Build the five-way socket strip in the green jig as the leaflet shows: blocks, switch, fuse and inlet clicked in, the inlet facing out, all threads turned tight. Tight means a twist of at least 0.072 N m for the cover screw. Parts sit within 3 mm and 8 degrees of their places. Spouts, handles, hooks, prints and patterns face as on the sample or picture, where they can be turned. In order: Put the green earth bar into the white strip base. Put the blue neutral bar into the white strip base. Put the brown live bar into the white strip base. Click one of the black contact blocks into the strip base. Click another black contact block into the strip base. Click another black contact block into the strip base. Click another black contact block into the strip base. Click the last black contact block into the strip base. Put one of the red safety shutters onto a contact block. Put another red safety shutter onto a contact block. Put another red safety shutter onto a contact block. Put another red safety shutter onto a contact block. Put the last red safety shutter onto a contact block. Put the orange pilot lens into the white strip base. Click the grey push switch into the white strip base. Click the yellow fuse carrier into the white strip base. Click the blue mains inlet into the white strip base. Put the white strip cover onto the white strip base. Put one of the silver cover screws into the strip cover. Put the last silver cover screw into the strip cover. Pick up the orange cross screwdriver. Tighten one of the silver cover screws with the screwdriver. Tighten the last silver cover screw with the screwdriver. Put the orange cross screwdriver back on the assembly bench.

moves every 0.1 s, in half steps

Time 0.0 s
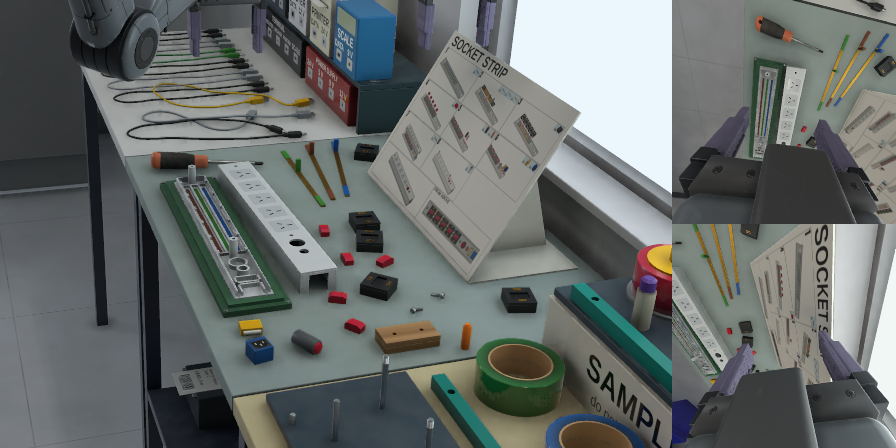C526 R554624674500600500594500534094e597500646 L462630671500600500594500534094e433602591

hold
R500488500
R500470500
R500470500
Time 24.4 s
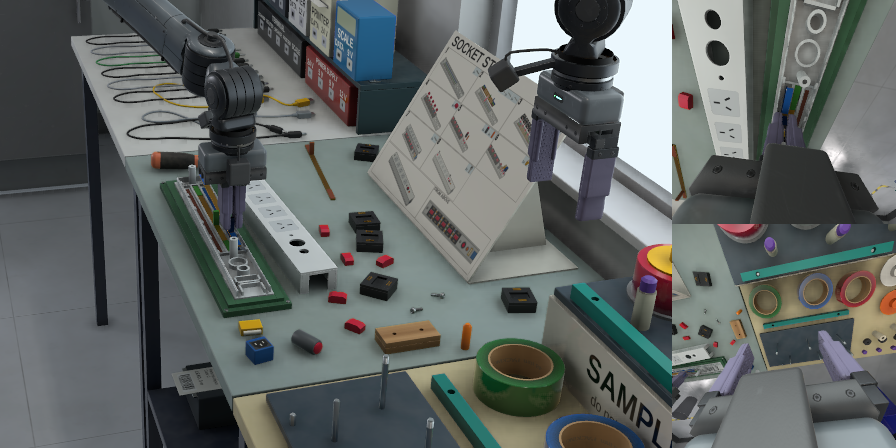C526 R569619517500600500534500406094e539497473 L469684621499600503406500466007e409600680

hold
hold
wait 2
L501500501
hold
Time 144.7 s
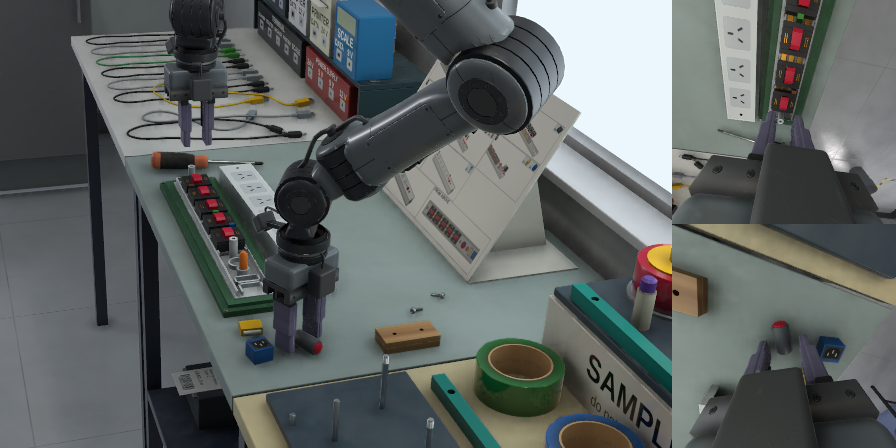C526 R497693555499600500434500425042e547581508 L451667663500600500406500467024e430552726

hold
hold
R501500499500500500460
R501500499500500500460
R500500500500500500460
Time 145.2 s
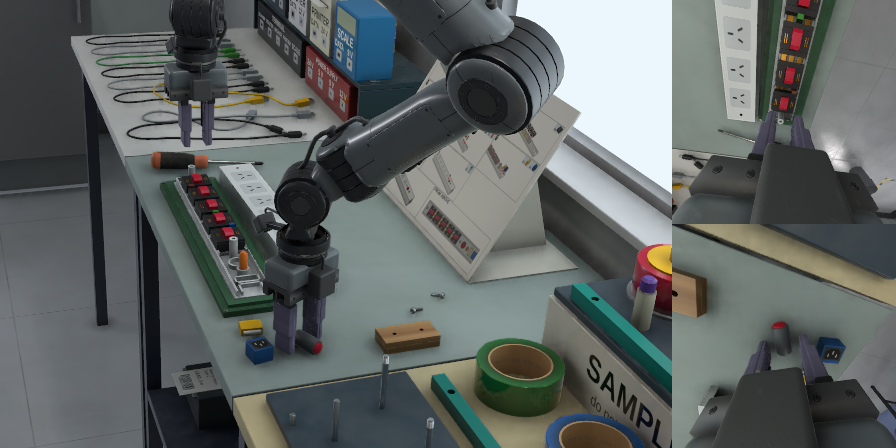C526 R497693554499600500434500425042e547582508 L451667663500600500406500467024e430552726

hold
hold
R500500500500500500469
hold
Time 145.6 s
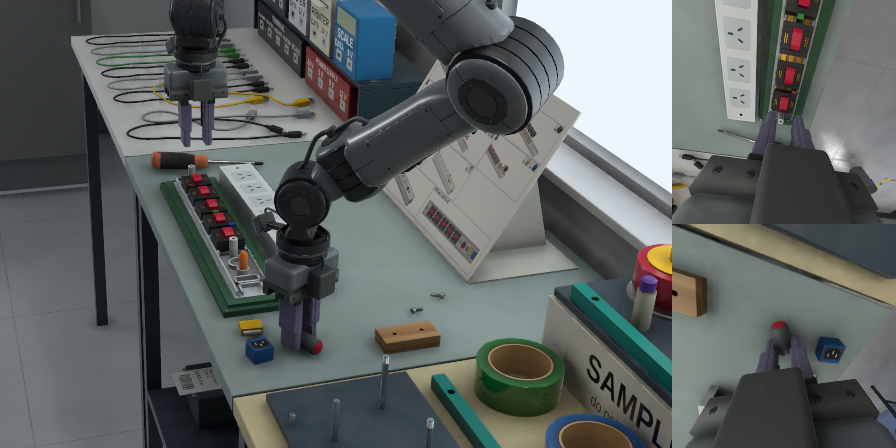C526 R497693555499600500434500425020e547582508 L451667663500600500406500467024e430552726

hold
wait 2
R505474509500510500500
R510450518500524500500
R514456522499546499500
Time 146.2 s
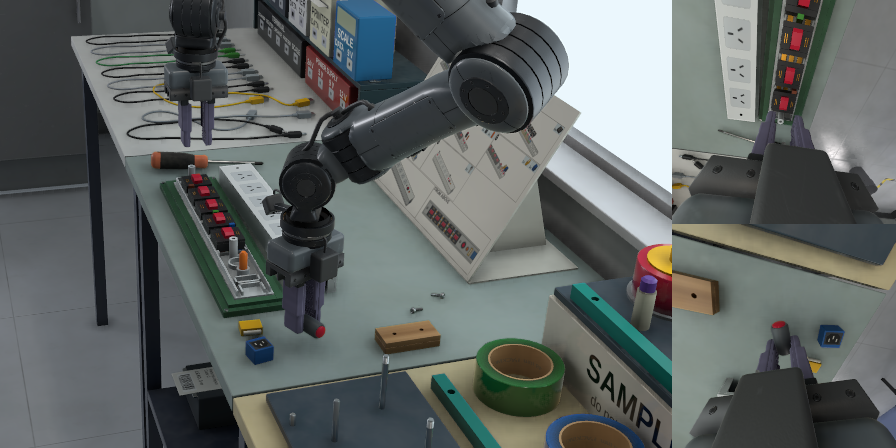C526 R499686557499600500424500435020e547580506 L451667663500600500406500467024e430552726

R513476523499566499500
R510486523500574500500
R510488523500576500500
R513490523500576500500
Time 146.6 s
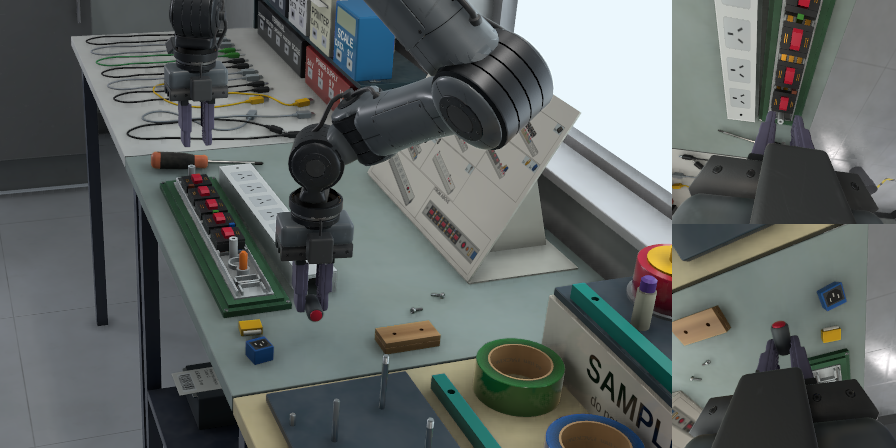C526 R501683562500600500401500486020e543584503 L451667663500600500406500467024e430552726

R513492523500576500500
R511490522500576500500
R511490522499576499500
R513492523499576499500
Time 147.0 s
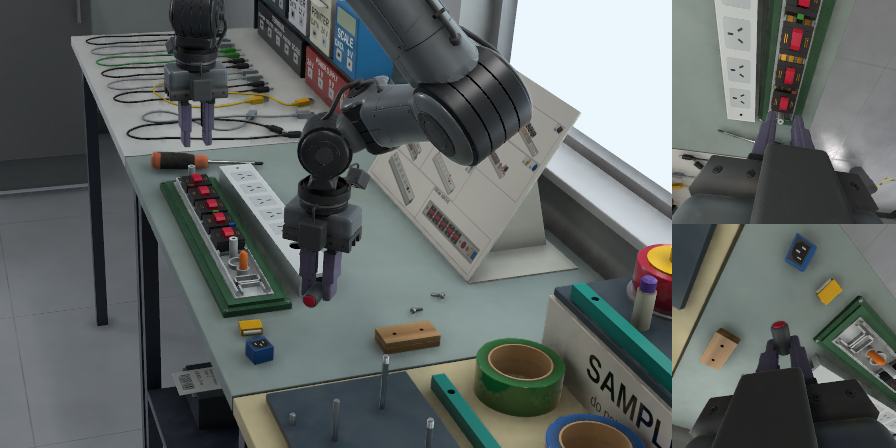C526 R504681567500600500410500543020e538588502 L451667663500600500406500467024e430552726

R513492523500576500500
R511492522500576500500
R513492523501576499500
R511492525506574500500
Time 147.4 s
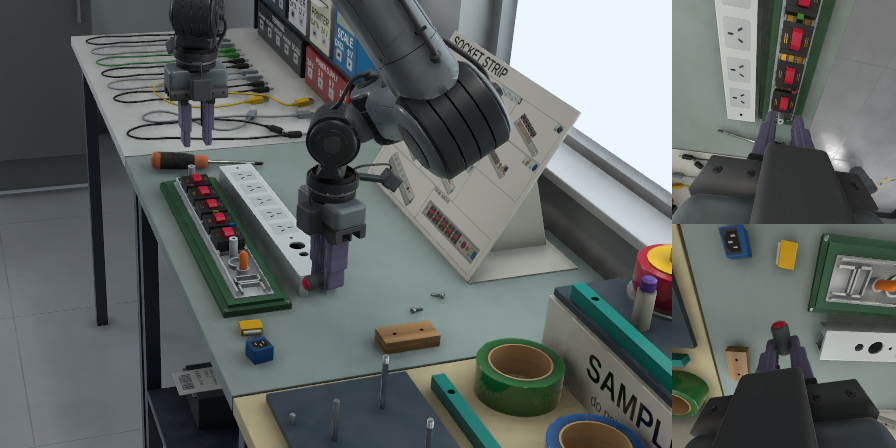C526 R506679573500600501448499585020e534592503 L451667663500600500406500467024e430552726

R511492525513572502500 L506500495500500500517
R510492526525568501500 L527498468496502496500
R511492528538564504500 L555494438489504488500
R513490526544562507500 L573492411477508477500
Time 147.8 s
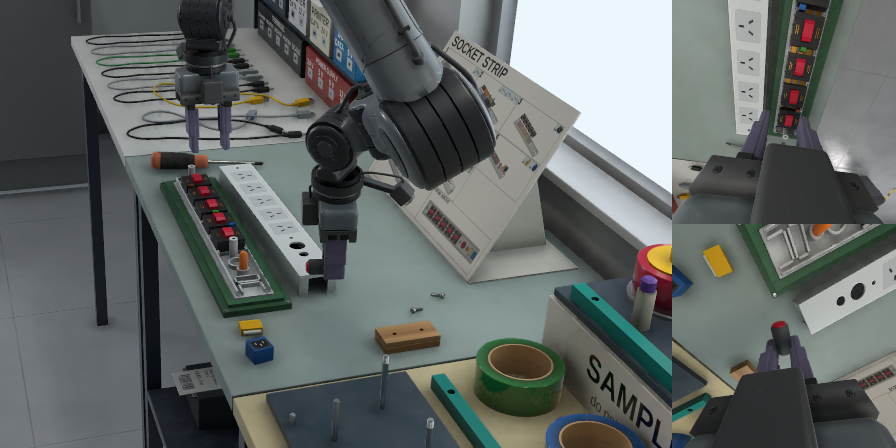C526 R509678578501598521497479598020e529590492 L460666653507600494405504469041e435556725

R514486531545560511500 L590490396467512465500
R512486532546558515500 L595488394464512460500e522536486
R514486531547558520500 L598486394464510457500e531546481
R514486528548556524500 L598484391466510455500e533556474
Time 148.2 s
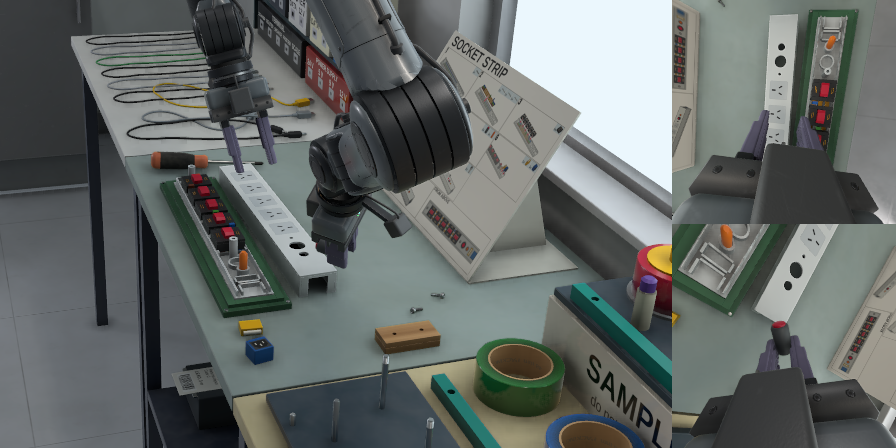C526 R511675585505586551543452576020e521586479 L481664630534588467407525473041e440565722

R511486528548552527500 L595484394467510454500e536564465
R514484528546548531500 L594484395469510456500
R514484528542540532500 L592486396471508459500
R515484529534530526500 L588500403479506470500
